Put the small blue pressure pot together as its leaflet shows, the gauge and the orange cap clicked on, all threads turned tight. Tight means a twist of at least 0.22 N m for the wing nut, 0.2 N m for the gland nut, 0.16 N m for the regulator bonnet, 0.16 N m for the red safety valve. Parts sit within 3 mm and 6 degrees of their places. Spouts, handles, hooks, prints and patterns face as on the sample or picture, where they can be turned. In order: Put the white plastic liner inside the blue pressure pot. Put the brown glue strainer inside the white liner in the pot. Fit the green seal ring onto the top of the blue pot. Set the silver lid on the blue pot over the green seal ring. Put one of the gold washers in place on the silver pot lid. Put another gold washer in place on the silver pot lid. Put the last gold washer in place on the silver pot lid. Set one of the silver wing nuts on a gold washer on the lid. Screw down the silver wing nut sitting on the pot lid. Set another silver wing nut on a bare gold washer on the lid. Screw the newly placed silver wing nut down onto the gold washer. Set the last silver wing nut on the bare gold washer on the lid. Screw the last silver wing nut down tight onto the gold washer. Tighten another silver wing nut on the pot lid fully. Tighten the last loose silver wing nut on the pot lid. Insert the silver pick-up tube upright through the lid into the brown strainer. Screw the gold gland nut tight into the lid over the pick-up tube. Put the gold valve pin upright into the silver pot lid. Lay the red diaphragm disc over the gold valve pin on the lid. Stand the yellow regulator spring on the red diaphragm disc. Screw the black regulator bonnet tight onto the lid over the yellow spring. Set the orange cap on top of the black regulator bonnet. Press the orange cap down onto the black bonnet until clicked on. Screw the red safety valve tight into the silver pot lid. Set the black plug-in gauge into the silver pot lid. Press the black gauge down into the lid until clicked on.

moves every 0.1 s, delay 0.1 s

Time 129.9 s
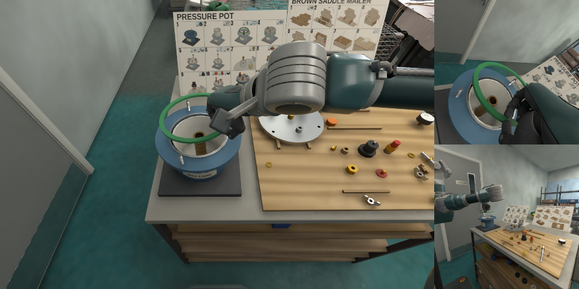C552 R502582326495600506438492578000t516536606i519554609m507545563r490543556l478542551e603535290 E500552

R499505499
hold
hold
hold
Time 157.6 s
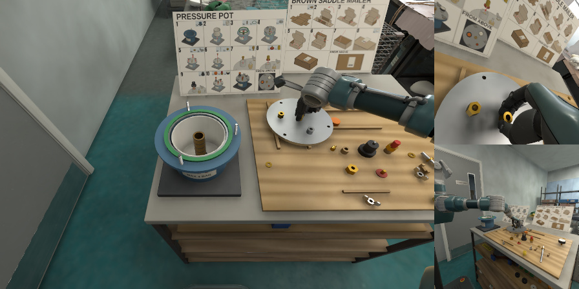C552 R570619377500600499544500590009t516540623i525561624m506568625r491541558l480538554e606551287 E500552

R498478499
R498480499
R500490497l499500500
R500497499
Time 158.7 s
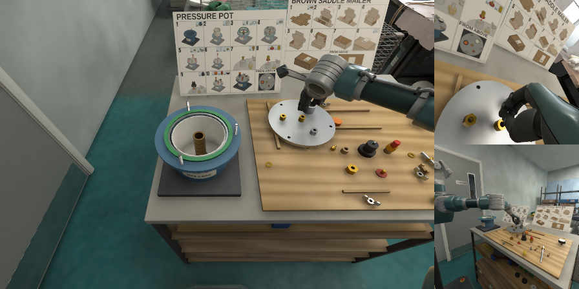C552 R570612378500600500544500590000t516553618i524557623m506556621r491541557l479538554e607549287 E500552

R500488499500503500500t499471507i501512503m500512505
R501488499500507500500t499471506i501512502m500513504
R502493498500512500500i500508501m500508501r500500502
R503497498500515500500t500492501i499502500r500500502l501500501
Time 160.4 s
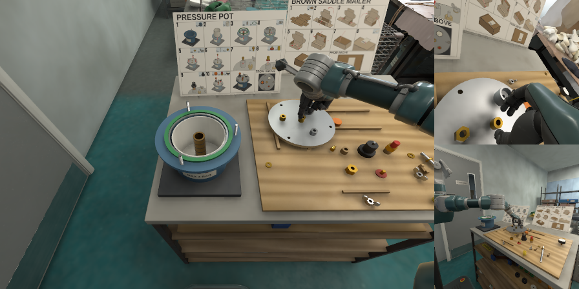C552 R573614378500600500573500568030t515524624i524569625m506570626r490540566l479539560e603550292 E500552

R499513499
R499509499
R499504499
Re500498500
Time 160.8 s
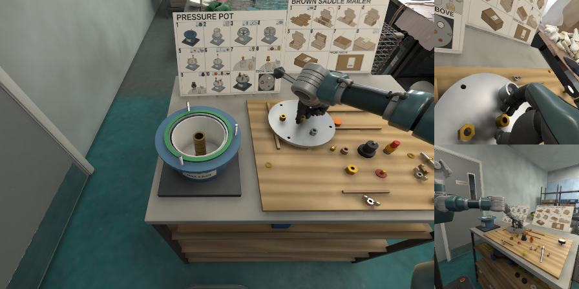C552 R573620378500600500573500568030t515524624i524569625m506569626r490540566l479539560e602552293 E500552

hold
R499499499
Rt500503500i500498501m500497500
Rt500505500i500496501m500495500
Rt500505500i500495500m500494500
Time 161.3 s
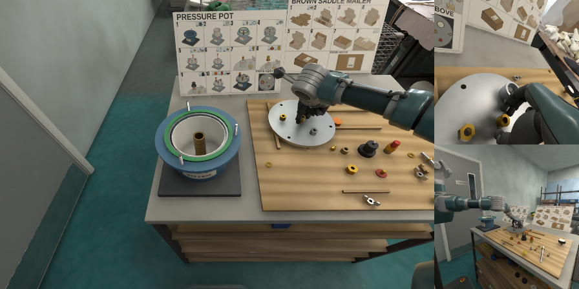C552 R573620378500600500573500568028t515526624i524569626m506568626r490540566l479539560e602551293 E500552

Rt500505500i500493500m500494500
Rt500504500i500493500m500494500
Rt500504500i500494500m500494500
Rt500499500i500493500m500494500
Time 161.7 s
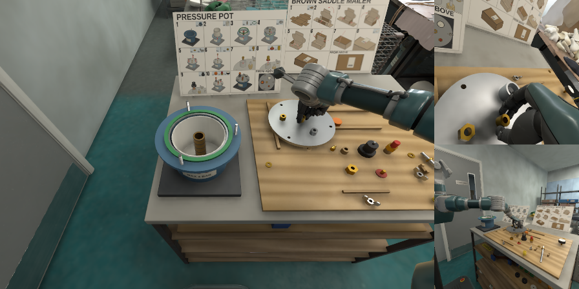C552 R573620378500600500573500568016t515530625i524562626m506562626r490540566l479539560e602551293 E500552

Rt500507498i499495498m500496498
Rt502522492i498490495m500491494r500501498l500501498
R498500498500499500500t504534485i497485493m499486491r500500497l501500497
Rt504536483i497483492m499484491r500500497l501500497
Rt503534484i496482493r500500497l501500497
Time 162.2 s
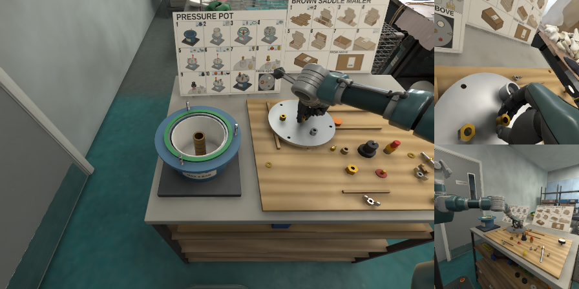C552 R573620377500600500573500568011t516533624i524559625m506559625r490540564l479539558e602552293 E500552

Rr500500497
Rr500500497l500500498
Ri497481492r500500497l500500498
Rl501499499
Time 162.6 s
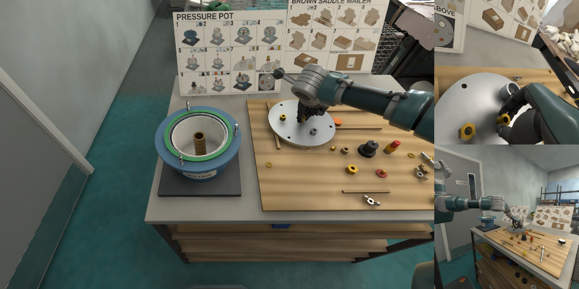C552 R573620377500600500573500568011t516533624i523560626m505559625r490540560l479539555e602552293 E500552

Rm500487494
hold
hold
Ri498484493
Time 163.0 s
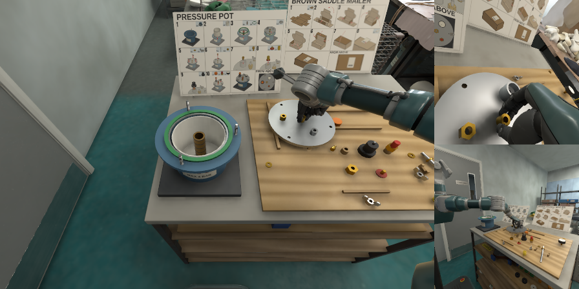C552 R573620377500600500573500568011t516534624i523560626m505559625r490540559l480538554e602552293 E500552

hold
hold
hold
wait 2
R499494500
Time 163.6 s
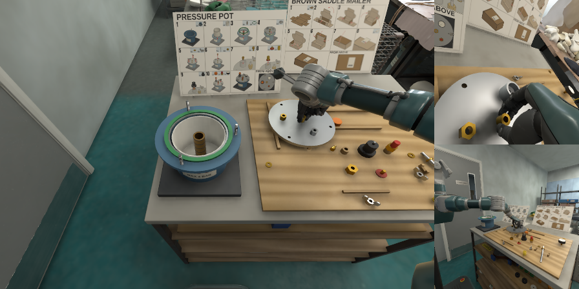C552 R573620377500600500573500568011t516534624i524560625m506559625r490540559l480538554e602552293 E500552

R499489499
R499483500
R498478499
R498480499
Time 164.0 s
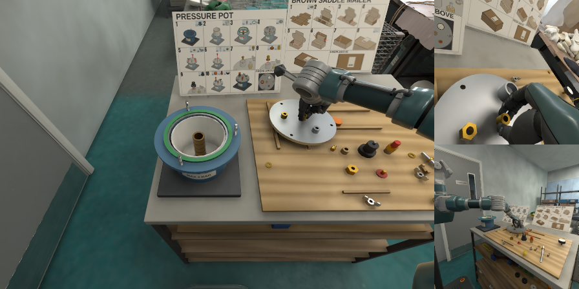C552 R572617377500600499573501568010t516535623i524561626m506560626r490540559l480538554e602551292 E500552

R499481499
hold
hold
hold
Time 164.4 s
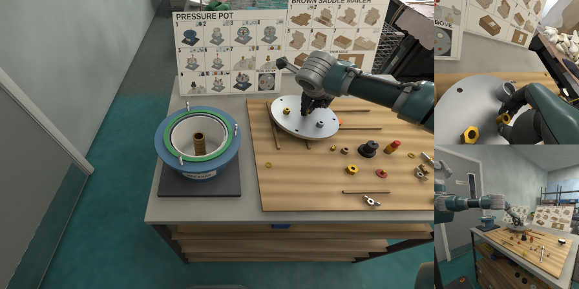C552 R573612377500600499573500569010t514536623i524561626m506561626r490540559l480538554e603549291 E500552

hold
hold
R499490499
R499484499
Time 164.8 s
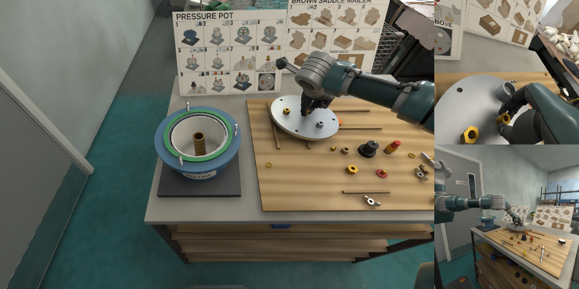C552 R573612377500600499573501569010t514536623i524561626m506561626r490540559l480538554e603549291 E500552

R498478498
R496474498501499499500e501490498
R494470497501497499500e501488498
R491466495500494500500e502489497
